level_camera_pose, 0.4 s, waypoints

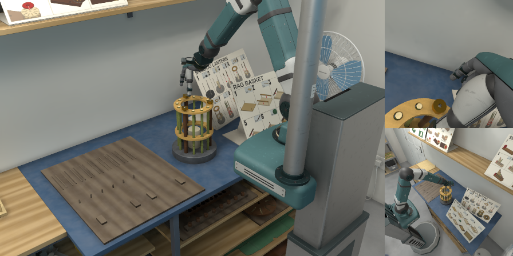R -40 640 1497, -23 97 -6, -30 -1 95, 64, tips 15 -7 124, 15 100 125, 6 44 74. Base. Camera 1764, -1 48 88, 100 2 0
R490660624477597494470499595064t500500500i500500500m500500500 B500500500

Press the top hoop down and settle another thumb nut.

R491661625465594497483496598035t500522501i500478500
